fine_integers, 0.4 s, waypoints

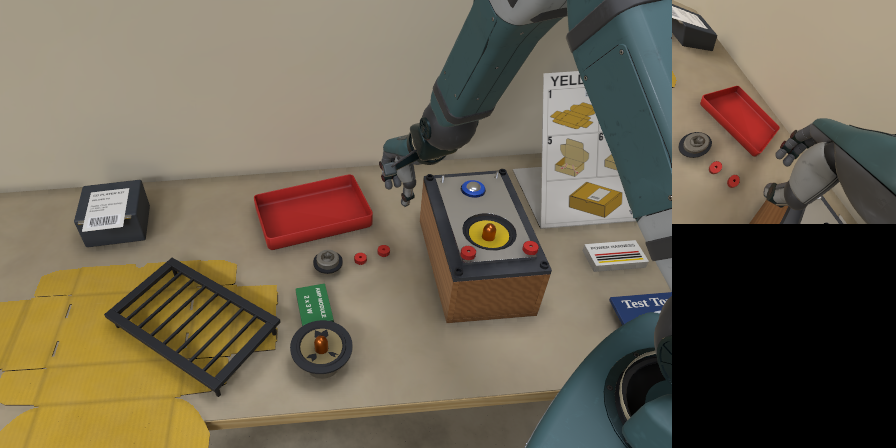R 562 -259 166, 0 0 -100, 88 -48 0, 35, tips 15 22 124, 23 72 125, 6 72 125. Base. Camera 110 386 839, 49 -53 -69, -75 -66 -3
56214,-25886,16631,-27014,-15979,40,3538,1468,2169,12409,2348,7194,12502,628,7219,12523,0,0,0

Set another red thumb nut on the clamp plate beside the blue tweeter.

58242,-24850,4745,-26788,-16436,9,3561,1480,2143,12411,2345,7200,12499,605,7238,12520,-7,0,-3
